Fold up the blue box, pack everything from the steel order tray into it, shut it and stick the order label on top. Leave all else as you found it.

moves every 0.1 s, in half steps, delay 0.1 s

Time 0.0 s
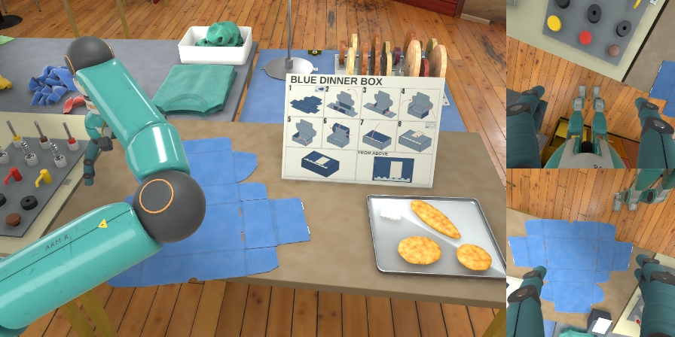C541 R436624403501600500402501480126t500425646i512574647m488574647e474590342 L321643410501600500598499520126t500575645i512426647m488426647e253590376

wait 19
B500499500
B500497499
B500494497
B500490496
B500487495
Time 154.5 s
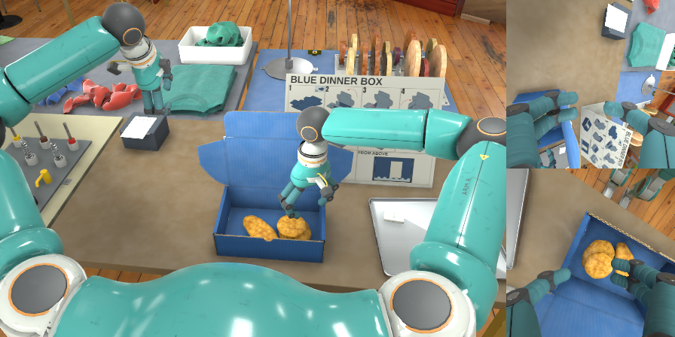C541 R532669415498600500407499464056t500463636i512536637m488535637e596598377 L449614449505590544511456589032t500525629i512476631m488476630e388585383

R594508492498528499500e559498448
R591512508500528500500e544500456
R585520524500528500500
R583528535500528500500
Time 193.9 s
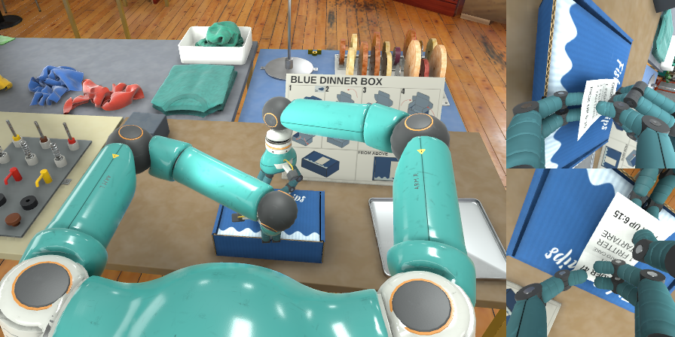C541 R512675431499600493410496457008t500487629i512512631m488512631e570603390 L504673414491575565497434575013t500516629i512486631m488486630e442612402

R498518496 Lm500496501
R500518497
R500516497500500500500
Li500501500m500498501
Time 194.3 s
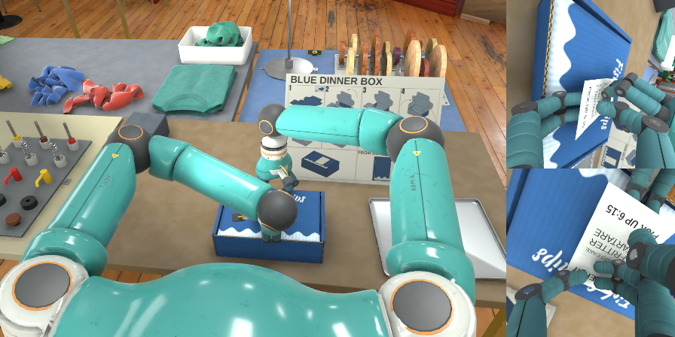C541 R510678430499600494410497457007t500488628i512512631m488511629e569605390 L505673413491575565497434575014t500516629i512485631m488484630e442612402

Rt500499502
Rt500499503m500502503 Lm500498502
Lm500498502
R501518498i500501500 L500500500498500499500
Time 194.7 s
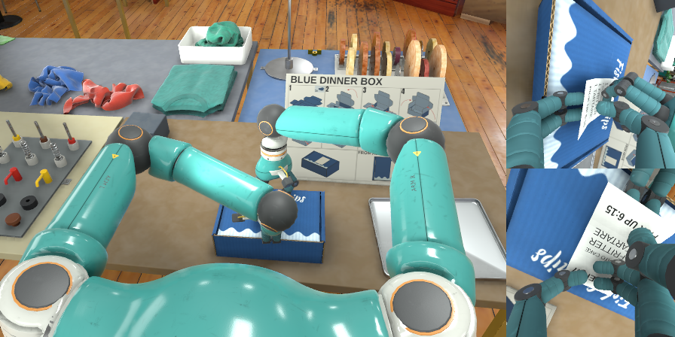C541 R510678430499600495410497458007t500488628i512511630m488511629e569605390 L505673413491575565497434575014t500516629i512486631m488485630e442612402

R501522498t500498503m500503503 L498502499497500500500m500498502
Rt500498504i500502501 L497504495494500500500
R503522500i500501501m500503504 L497504492492500501500
Rt500498505 L498500485486500501500
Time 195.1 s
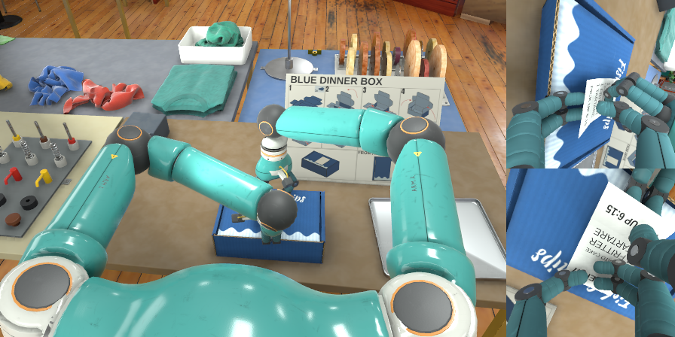C541 R510678430499600495410497458007t500488628i512512630m488511629e569605390 L505673412492577563497436577013t500516629i512486631m488486631e441612402

Rt500497505m500503505 L497498476480500501500
Rm500504505 L489496464475500502500
L483494456472500502500
Rt500496506 L487494473482500503500m500501499
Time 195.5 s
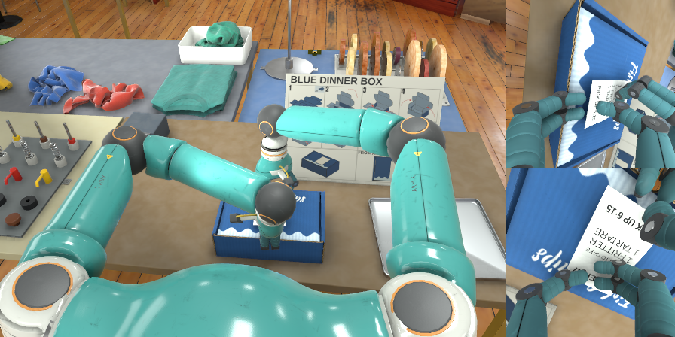C541 R510678430499600495410497457007t500488628i512512631m488511629e569605390 L503674406491585551497448586014t500516629i512486631m488484632e439612402

L495498493493500502500
hold
Rt500495506m500505505
hold
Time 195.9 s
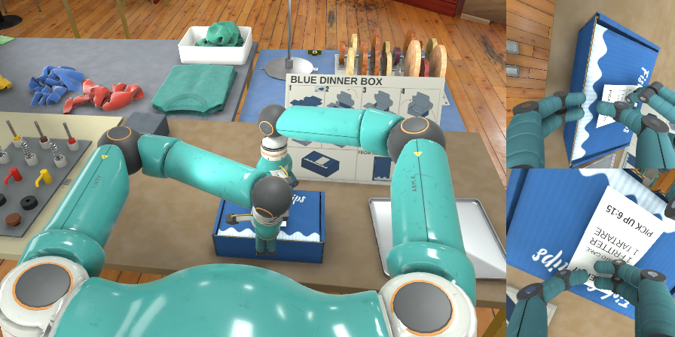C541 R511678430499600495410497457006t500488629i512512631m488511630e569605390 L502673401490589544498456590014t500516629i512486631m488485631e437612402

Rt500494506
Rm500505505
L500500506
Rt500493506
Rm500506505 L500500506
hold
Rt500493506
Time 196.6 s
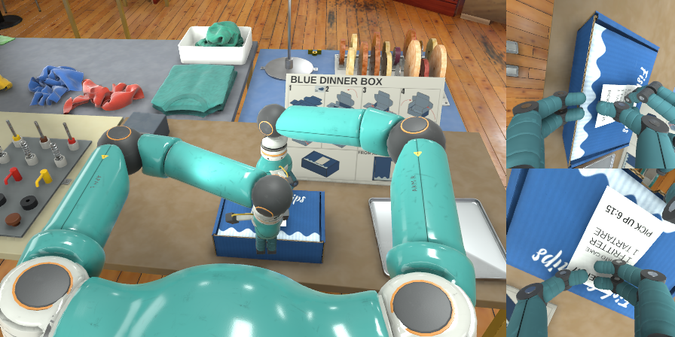C541 R510678430499600495410497457007t500488629i512512631m488511630e569605390 L502673402490589544498456590013t500516629i512486631m488485631e437612402

R501516496m500507506 L485490502494500500500t500507500i500492500m500493500
R502498486498500499500t500492507 L452468501484500500500t500516500i500483500m500485500
R499490470501500498500t500492506 L426456502479500500500t500517501i500482501m500483501
R495498454506500500500m500505503e521480491 L416458512480500501500t500512502i500488501
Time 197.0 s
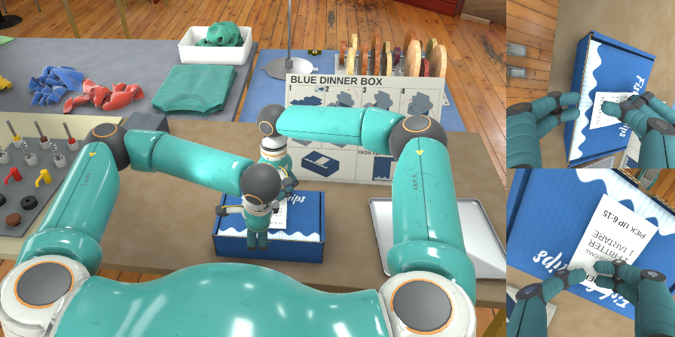C541 R510676429500600496409498458013t500484633i512512631m488515634e570604390 L495668402490592537498463593033t500526630i512476631m488476631e431611402

R495510454507500501500t500498501m500499499 L415464519485500502500t500505501
R499522470t500500499m500496496 L415468524486500501500
R501526487500500500500t500502498m500495495 L413472527486500501500
Rt500502499m500496496 L411472529487500502500
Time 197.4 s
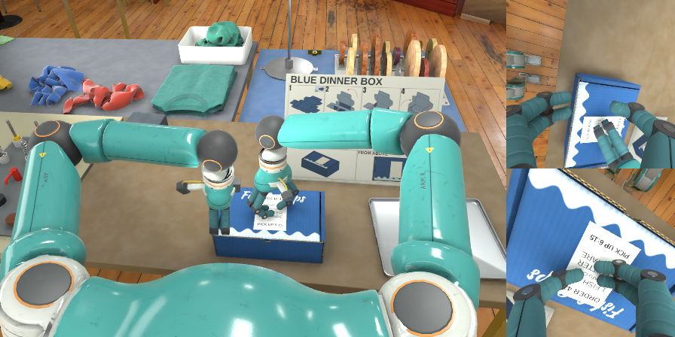C541 R510677421500600501409500458014t500483632i512512631m488515633e574601388 L476660406490596525498474597050t500534631i512468632m488467632e410605398

R499512492t500502499i500498499m500496498 L411472529487500502500
R499496483t500505497i500495497m500495498 L411470529486500501500
R497490470t500509495i500493496m500493497 L429476523489500501500
R496494459i500494497m500494497 L467488511
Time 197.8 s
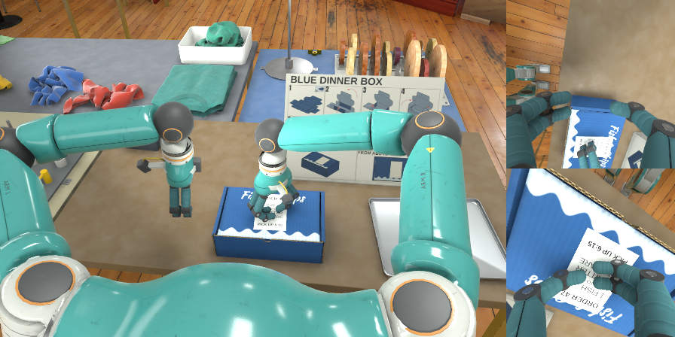C541 R509677419500600500409500458006t500487628i512509629m488509629e574601388 L456654412489598515498485599050t500534631i512467632m488467632e391602389

R496508459t500498502i500504502m500504502 L493498502
R498520475t500495504
R499522489
hold
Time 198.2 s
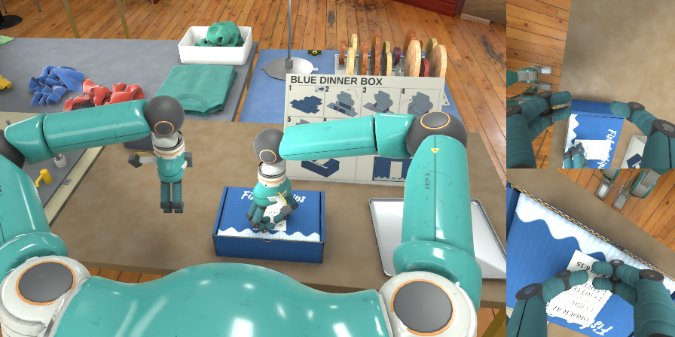C541 R509678412500600501409500458004t500488628i512510629m488509629e576601388 L454653412489598514498486599050t500534631i512467632m488467632e388601387

R500512497t500498502
Rt500498503i500503502m500504503
Rm500505503
Ri500504502
Rt500497504i500504503m500506504
hold
Rm500506504
Rt500496504i500504503
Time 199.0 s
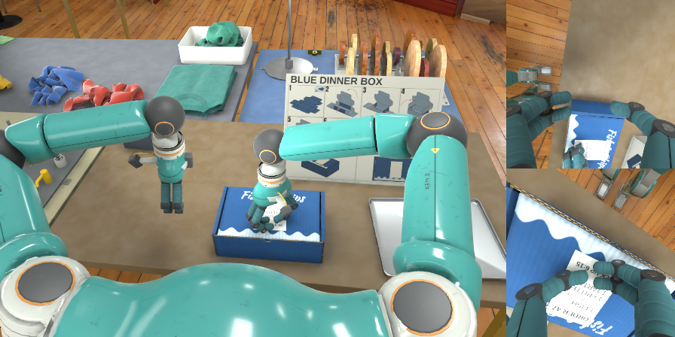C541 R508678412500600501409500458006t500488628i512511630m488511630e576601387 L454653412489598514498486599050t500534631i512467632m488467632e388601387

L500502500
Rm500506504
Rt500496504 L500500500
hold
R501512498t500492504i500507503m500509504
R501496498t500482504i500517502m500519503
R504476498t500470502i500528500m500530501e500480497
R514448499t500470501i500522500m500527500
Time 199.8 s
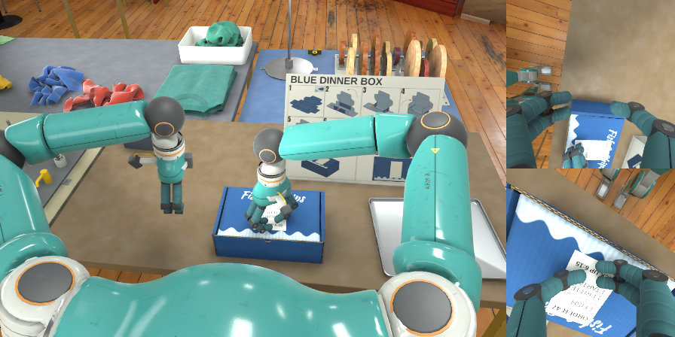C541 R508678412500600500409500458019t500482631i512518632m488518632e576601387 L454653412489598514498486599050t500534631i512467632m488467632e388601387

R528426498t500489499i500508499m500509499
R549432498500500503500t500503499i500499500m500497499
R569448499499500507500t500508499i500496500m500493500
R581458501499500510500m500495500e582482449
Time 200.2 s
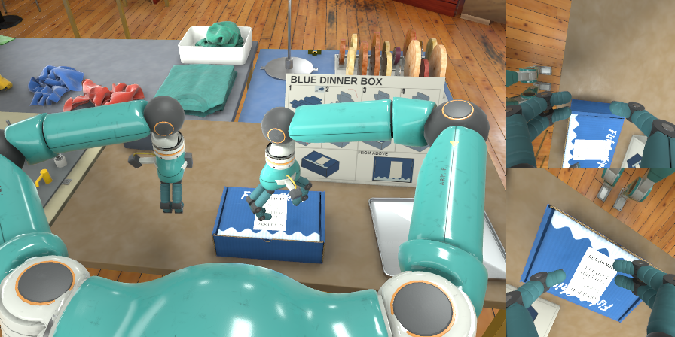C541 R515664411499600501410499457060t500460631i512536632m488538632e583593383 L454653412489598514498485599050t500534631i512467632m488467632e388601387

R585462500501500511500t500503500e582486442
R585464500501500511500e578490438
R585466500501500511500t500501500e571494437
R585462500501500511500e562492435
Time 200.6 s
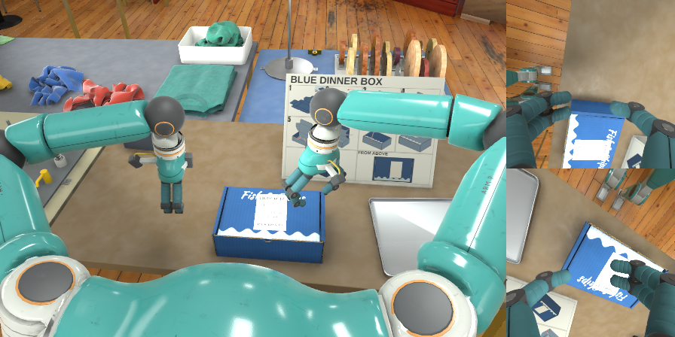C541 R533655411490600501410492457051t500466631i512533632m488533632e601590371 L454653412489598514498486599050t500534631i512467632m488467632e388601387

R582466500499500510500
R554478502500500506500
R518494500
R500500500500500500500
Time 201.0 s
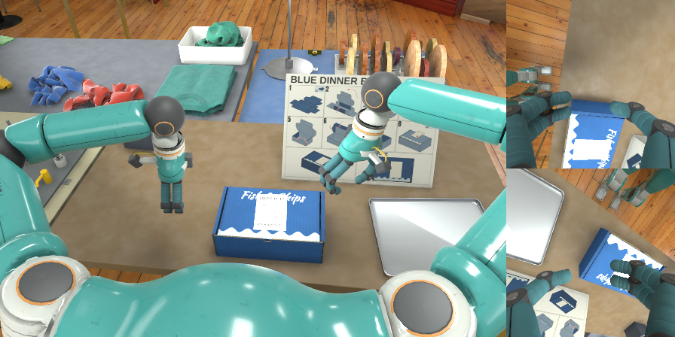C541 R549648411483599502411486457050t500466631i512533632m488533632e612589358 L454653412489598514498486599050t500534631i512467632m488467632e388601387

hold
hold
hold
hold
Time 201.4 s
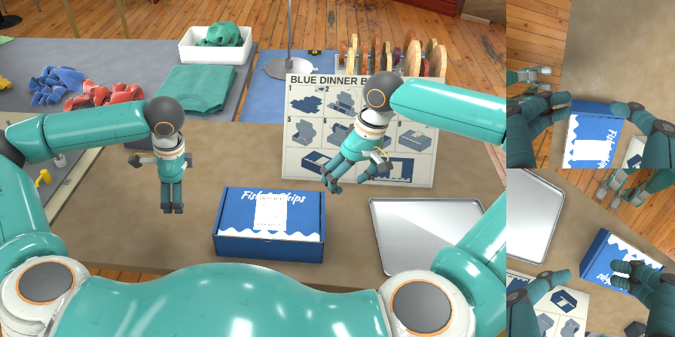C541 R549648411483598502411485457050t500466631i512533632m488533632e613589358 L454653412489598514498486599050t500534631i512467632m488467632e388601387

hold
hold
hold
hold
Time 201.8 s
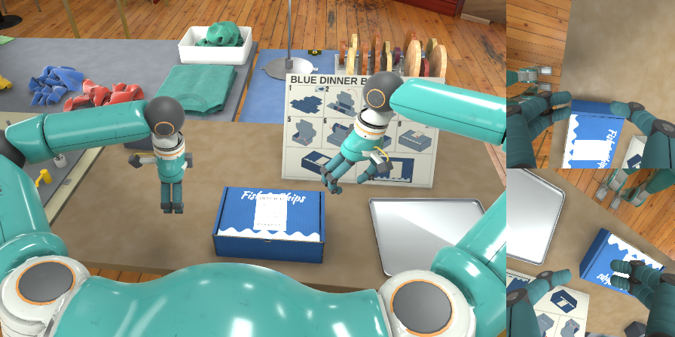C541 R549648411483599502411486457050t500466631i512533632m488533632e613589358 L454653412489598514498486599050t500534631i512467632m488467632e388601387

hold
hold
hold
hold
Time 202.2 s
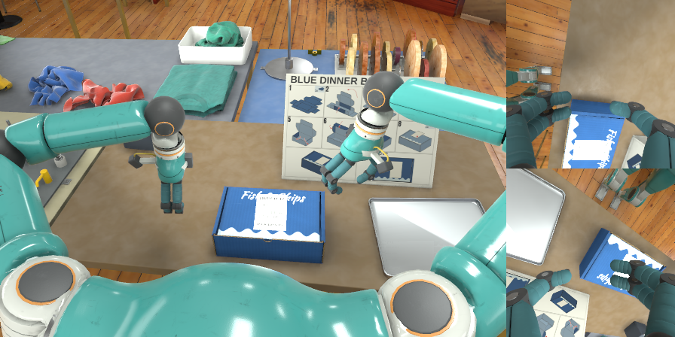C541 R549648411483599502411486457050t500466631i512533632m488533632e613589358 L454653412489598514498486599050t500534631i512467632m488467632e388601387

done
